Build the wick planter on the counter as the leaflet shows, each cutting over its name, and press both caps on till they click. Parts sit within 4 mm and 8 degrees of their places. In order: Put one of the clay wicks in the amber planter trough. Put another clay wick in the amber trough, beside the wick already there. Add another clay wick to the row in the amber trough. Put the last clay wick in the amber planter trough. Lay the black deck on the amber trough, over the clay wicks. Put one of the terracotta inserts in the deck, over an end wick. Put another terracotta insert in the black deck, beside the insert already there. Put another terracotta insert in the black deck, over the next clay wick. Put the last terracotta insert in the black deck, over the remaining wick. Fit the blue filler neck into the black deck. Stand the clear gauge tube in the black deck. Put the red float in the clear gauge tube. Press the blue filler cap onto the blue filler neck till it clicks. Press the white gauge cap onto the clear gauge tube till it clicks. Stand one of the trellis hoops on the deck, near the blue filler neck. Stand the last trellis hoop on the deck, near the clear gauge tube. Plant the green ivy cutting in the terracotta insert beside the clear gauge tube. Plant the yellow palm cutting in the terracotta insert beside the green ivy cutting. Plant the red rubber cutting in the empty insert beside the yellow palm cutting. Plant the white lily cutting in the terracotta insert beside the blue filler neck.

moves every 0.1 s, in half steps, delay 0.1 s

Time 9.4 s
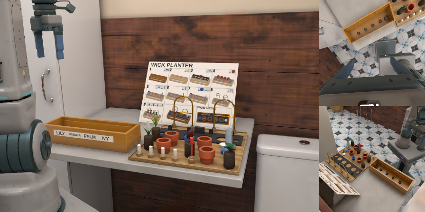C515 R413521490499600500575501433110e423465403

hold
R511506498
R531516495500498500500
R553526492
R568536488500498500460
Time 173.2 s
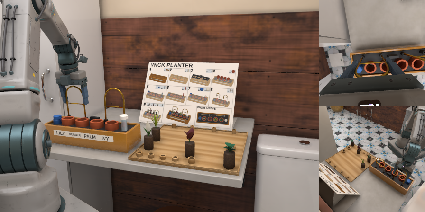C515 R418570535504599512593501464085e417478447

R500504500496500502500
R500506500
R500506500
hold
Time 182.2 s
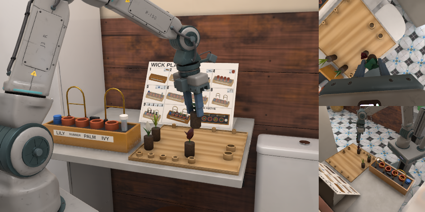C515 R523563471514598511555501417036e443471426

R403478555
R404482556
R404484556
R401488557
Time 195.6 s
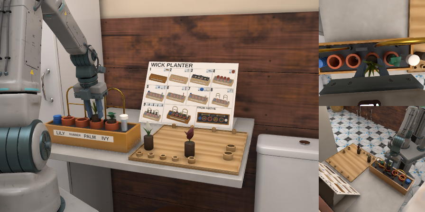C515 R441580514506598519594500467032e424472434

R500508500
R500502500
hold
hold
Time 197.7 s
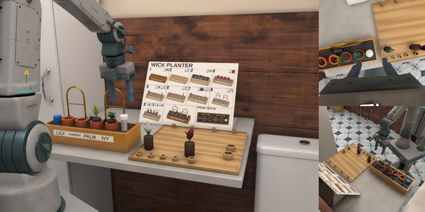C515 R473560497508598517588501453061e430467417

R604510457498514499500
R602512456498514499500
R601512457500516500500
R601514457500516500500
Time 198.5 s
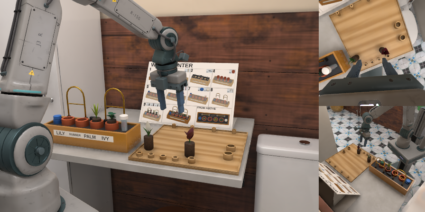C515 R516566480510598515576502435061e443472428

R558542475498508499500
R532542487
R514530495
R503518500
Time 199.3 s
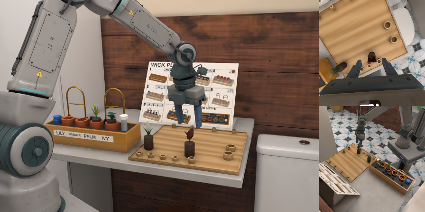C515 R524576477511598514574501433061e449475433

hold
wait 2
R500518500
R500536500500502500500
R500550500
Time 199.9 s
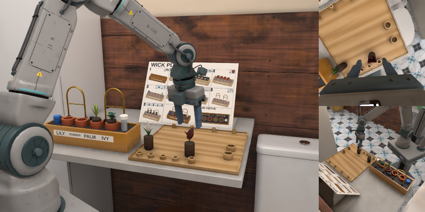C515 R524578477511598514574501433061e451476434

R499554502
R500552500502500501500
R500546500
R500532500
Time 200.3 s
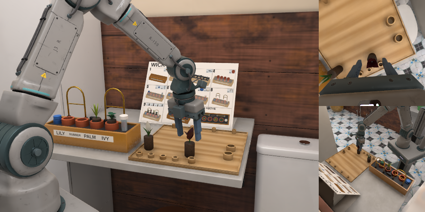C515 R524589477511598514573502432061e455479438

R498520499
R500508500
hold
R500500500
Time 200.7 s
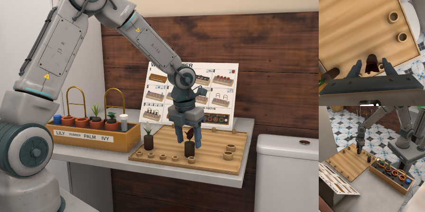C515 R524593477511598515573502432061e456480439

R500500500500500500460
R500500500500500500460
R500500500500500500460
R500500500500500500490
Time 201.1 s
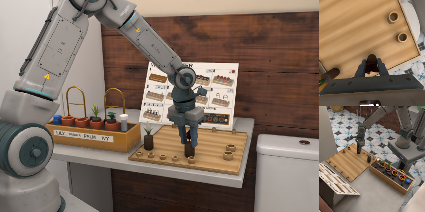C515 R524593477511598515573502432032e456480439

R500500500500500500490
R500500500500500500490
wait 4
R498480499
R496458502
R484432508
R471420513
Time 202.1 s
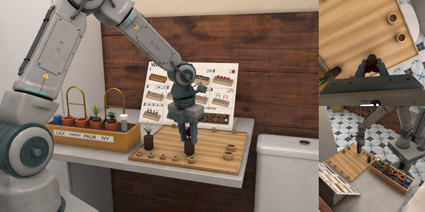C515 R523587477511598515573502432032e452477436

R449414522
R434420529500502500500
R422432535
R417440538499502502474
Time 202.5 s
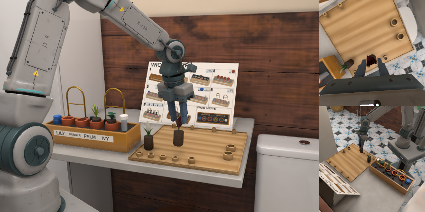C515 R512570482512598515573502432022e440471428

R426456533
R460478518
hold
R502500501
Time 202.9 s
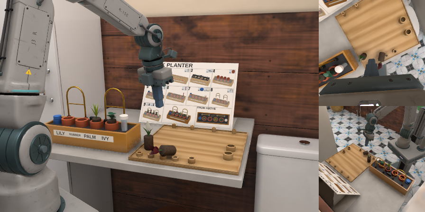C515 R500562487511598514572501431000e436469424

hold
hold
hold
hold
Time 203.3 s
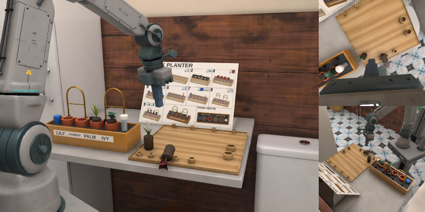C515 R500562487511598514572502431000e436469424

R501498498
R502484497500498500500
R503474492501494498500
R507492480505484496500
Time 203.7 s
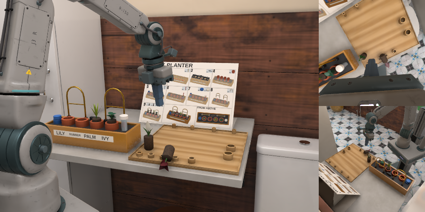C515 R500560487511598514573502432000e436469423

R514522468508472493500
R518546461510466493500
R518558459512464491540
R516566457513464492540
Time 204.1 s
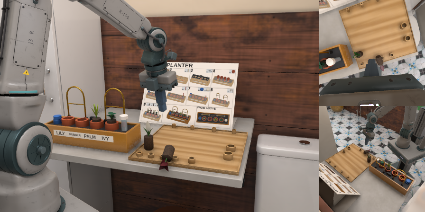C515 R504567480512596524587501451015e437468418

R515570459512464494532
R514570468508472496500
R509566477505480496500
R504548488
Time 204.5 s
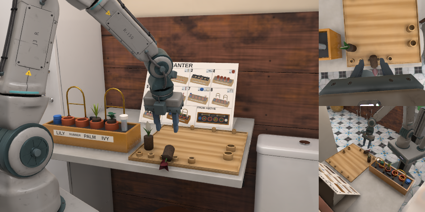C515 R507580473510594532595501468047e441469419

R501530496
R498514499
R500506500
R500502500
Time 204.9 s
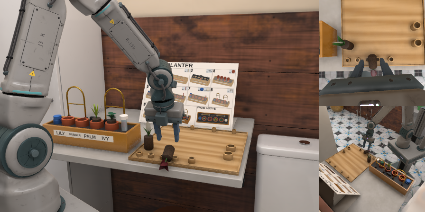C515 R507586472510594533596501470047e446470422

hold
hold
R500500500
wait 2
R502518501
R502538501499498502500
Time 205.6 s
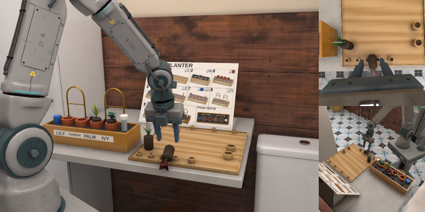C515 R507586472510594533595500470047e446471422

R503550500
R503548500
R498536499
R498522499
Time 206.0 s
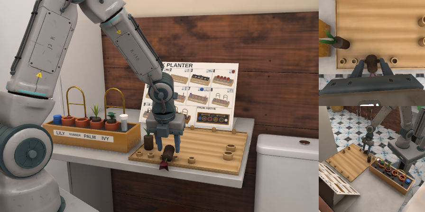C515 R507597473509594533596501471047e453474427

hold
R500502500
hold
R500500500499500502460
R500500500499500502460
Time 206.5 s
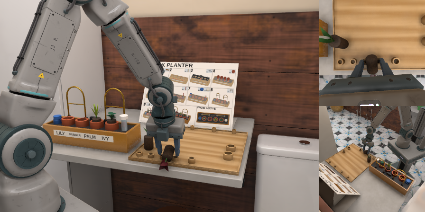C515 R507598473509594533596501471047e454474427

R500500500500500500460
R500500500500500497490
R500500500500500500490
R500500500500500500490e497502508
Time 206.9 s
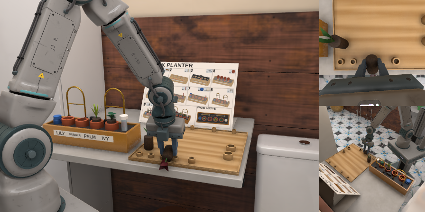C515 R507598473509594532596501471032e454474427

hold
hold
hold
hold
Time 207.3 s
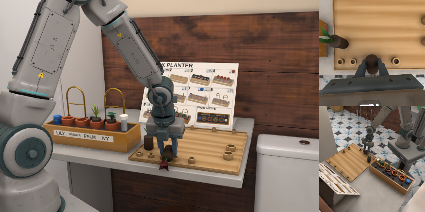C515 R507598473509594532596501471032e453474428

hold
R500484500
R500466503
R504450511494496501500
R509448522488490503500
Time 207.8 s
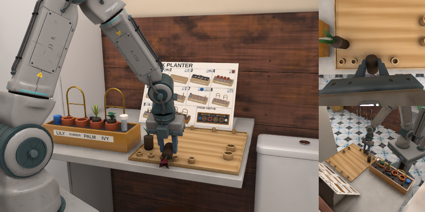C515 R507593473509594532596501471032e449473427

R517460537482482504500
R522474548476478505500
R525486553474476505500
R525494553473476503500
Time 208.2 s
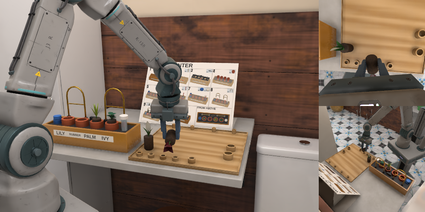C515 R511586481502598519599501484032e450476436

R525502551474476501500
R523512549474476501500
R519528539480482500500
R513542527487488501500
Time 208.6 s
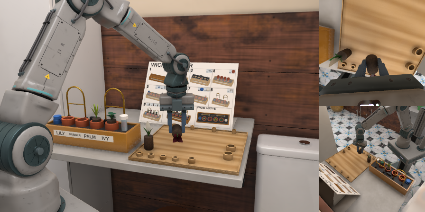C515 R516587491499600501600501501032e454485449

R506536512496494499500
R503524502
R498512499
R498506499
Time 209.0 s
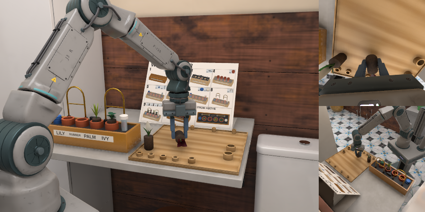C515 R517594493499600497600501505032e456489453

hold
hold
R500500500
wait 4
R501510498
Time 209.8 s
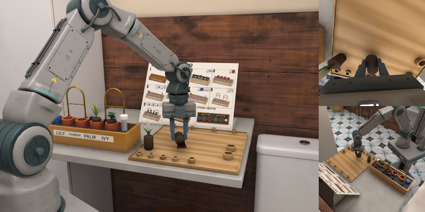C515 R517594494499600497600501505032e456489453

R501522498
R500528500
R500526500498500499500
R500518500
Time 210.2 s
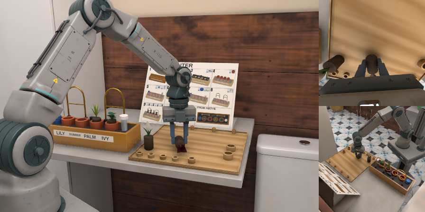C515 R517599493499600497600501505032e457491455

R500512500
hold
hold
R501502498500500500512
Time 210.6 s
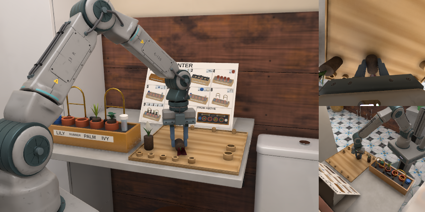C515 R517601494500600496600500505032e458491455

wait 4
R500500500
hold
hold
R499500502507500500500
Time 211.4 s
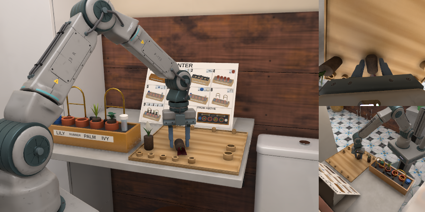C515 R517601493500600496600500505044e458491455

R499500502516500502500
R500500500525500503500
R502500501533500502500
R499502502538500503500
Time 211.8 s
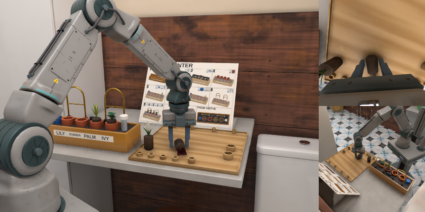C515 R517601494498600509600501505044e461488448

R499500502540500502500e531480441
R498500503540500502500
R498500503540500502500
R499500502539500504500
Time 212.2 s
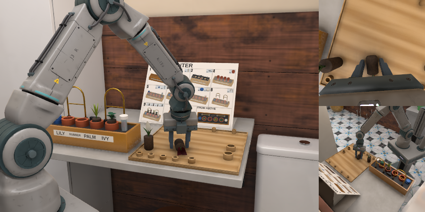C515 R517601495497593537600501505044e469485435

R499500502538500503500
R499500502533500502500
R499500502529500501500
R500498503520500503500
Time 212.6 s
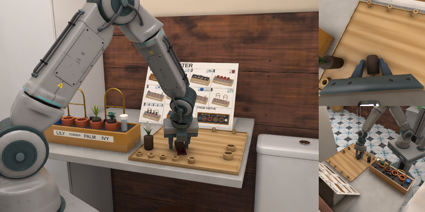C515 R517601495497581559600501505044e479486422

R499500502512500501500
hold
hold
hold
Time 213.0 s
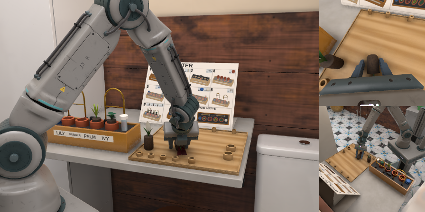C515 R517600495497576565600501505044e481487419

R500500500502500501460
R500500500502500501460
R500500500500500500461
hold
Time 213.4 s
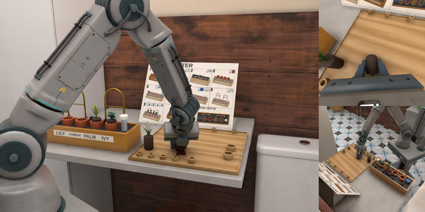C515 R517600495496576565600501505032e481487419

hold
hold
R500482500
R500464500500498500500
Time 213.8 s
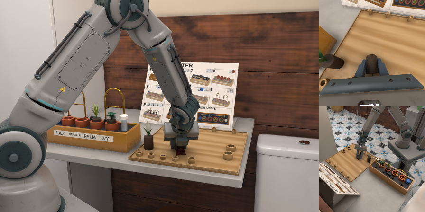C515 R517599495496576565600501504032e480486419

R501462498491494498500
R502474497481492499500
R504484498472488497500
R504488495468486496500
